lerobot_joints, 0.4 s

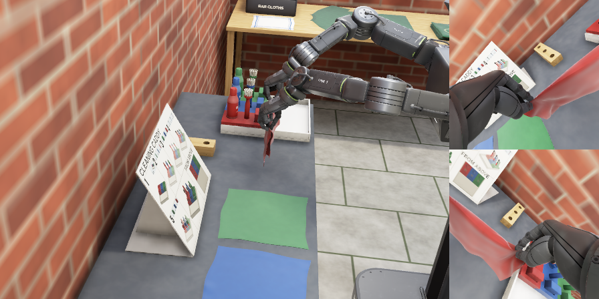R joints 109 25 -117 83 75 -55 66, 649 -104 209, 0 0 -100, 100 0 0, 0, tips 14 33 103, 21 42 105, 2 41 102, -9 36 47, -18 35 43. L joints 107 25 -113 81 74 -57 65, 652 97 208, 0 0 -100, -100 1 0, 0, tips 13 -31 103, 21 -40 105, 2 -43 104, -8 -36 47, -18 -35 43. Torso joints 761. Base. Camera 641 1632 996, 8 -86 -50, -99 -12 4
{"right_j1.pos": 109.2, "right_j2.pos": 25.5, "right_j3.pos": -116.7, "right_j4.pos": 82.8, "right_j5.pos": 75.2, "right_j6.pos": -54.7, "right_j7.pos": 66.4, "right_grip.pos": 0, "right_thumb_x.pos": 13.6, "right_thumb_y.pos": 33.2, "right_thumb_z.pos": 103.5, "right_index_x.pos": 20.7, "right_index_y.pos": 41.8, "right_index_z.pos": 104.9, "right_middle_x.pos": 1.9, "right_middle_y.pos": 41.1, "right_middle_z.pos": 102.3, "right_ring_x.pos": -8.5, "right_ring_y.pos": 35.7, "right_ring_z.pos": 47.1, "right_little_x.pos": -18.0, "right_little_y.pos": 34.7, "right_little_z.pos": 43.0, "left_j1.pos": 106.8, "left_j2.pos": 24.9, "left_j3.pos": -113.5, "left_j4.pos": 81.4, "left_j5.pos": 73.8, "left_j6.pos": -56.7, "left_j7.pos": 64.7, "left_grip.pos": 0, "left_thumb_x.pos": 13.4, "left_thumb_y.pos": -31.0, "left_thumb_z.pos": 103.4, "left_index_x.pos": 20.7, "left_index_y.pos": -40.5, "left_index_z.pos": 105.1, "left_middle_x.pos": 2.1, "left_middle_y.pos": -43.3, "left_middle_z.pos": 103.6, "left_ring_x.pos": -8.4, "left_ring_y.pos": -35.9, "left_ring_z.pos": 46.8, "left_little_x.pos": -18.1, "left_little_y.pos": -35.0, "left_little_z.pos": 42.7, "t1.pos": 761.0, "forward.pos": 0.0, "left.pos": 0.0, "turn_left.pos": 0.0}

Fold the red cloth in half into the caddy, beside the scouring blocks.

{"right_j1.pos": 109.2, "right_j2.pos": 25.8, "right_j3.pos": -116.8, "right_j4.pos": 83.0, "right_j5.pos": 75.2, "right_j6.pos": -54.6, "right_j7.pos": 66.3, "right_grip.pos": 0, "right_thumb_x.pos": 16.7, "right_thumb_y.pos": 59.2, "right_thumb_z.pos": 89.7, "right_index_x.pos": 15.8, "right_index_y.pos": 28.8, "right_index_z.pos": 98.4, "right_middle_x.pos": 4.3, "right_middle_y.pos": 34.3, "right_middle_z.pos": 97.8, "right_ring_x.pos": -8.6, "right_ring_y.pos": 35.7, "right_ring_z.pos": 46.9, "right_little_x.pos": -17.5, "right_little_y.pos": 33.9, "right_little_z.pos": 43.0, "left_j1.pos": 106.9, "left_j2.pos": 24.6, "left_j3.pos": -113.4, "left_j4.pos": 81.2, "left_j5.pos": 73.8, "left_j6.pos": -56.8, "left_j7.pos": 64.8, "left_grip.pos": 0, "left_thumb_x.pos": 16.6, "left_thumb_y.pos": -57.8, "left_thumb_z.pos": 90.4, "left_index_x.pos": 14.5, "left_index_y.pos": -24.8, "left_index_z.pos": 97.0, "left_middle_x.pos": 4.4, "left_middle_y.pos": -33.5, "left_middle_z.pos": 97.9, "left_ring_x.pos": -8.9, "left_ring_y.pos": -35.4, "left_ring_z.pos": 47.2, "left_little_x.pos": -17.5, "left_little_y.pos": -34.2, "left_little_z.pos": 43.3, "t1.pos": 761.0, "forward.pos": 0.0, "left.pos": -8.5, "turn_left.pos": 0.0}
